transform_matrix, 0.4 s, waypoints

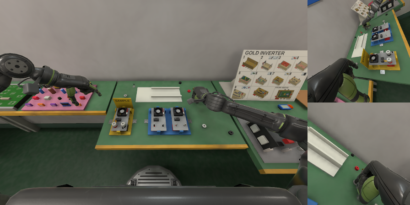R 549 -257 10, 35 0 -94, 94 0 35, 0, tips 21 44 80, 17 47 124, 6 44 74, -10 40 66, -22 39 60. L 419 303 146, 0 0 -100, -58 82 0, 59, tips 15 4 124, 15 -97 125, 7 -44 74, -10 -40 66, -21 -39 59. Base. Head 0 50. Camera 98 0 500, 64 0 -77, 0 -100 0
right matrix: 0.001 0.938 0.346 0.549 1.000 -0.001 -0.002 -0.257 -0.002 0.346 -0.938 0.010; gripper: 0.000; thumb: 0.021 0.044 0.080; index: 0.017 0.047 0.124; middle: 0.006 0.044 0.074; ring: -0.010 0.040 0.066; little: -0.022 0.039 0.060
left matrix: -0.816 -0.578 0.000 0.419 -0.578 0.816 -0.003 0.303 0.001 -0.002 -1.000 0.146; gripper: 0.059; thumb: 0.015 0.004 0.124; index: 0.015 -0.097 0.125; middle: 0.007 -0.044 0.074; ring: -0.010 -0.040 0.066; little: -0.021 -0.039 0.059
base: 0.000 0.000 0.000
head: -0.002 0.872

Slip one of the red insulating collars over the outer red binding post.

right matrix: 0.000 0.940 0.342 0.535 1.000 0.000 -0.001 -0.246 -0.001 0.342 -0.940 0.011; thumb: 0.021 0.044 0.081; index: 0.017 0.047 0.125
left matrix: -0.816 -0.578 0.000 0.419 -0.578 0.816 -0.003 0.303 0.002 -0.002 -1.000 0.146
base: 0.000 0.000 -0.001
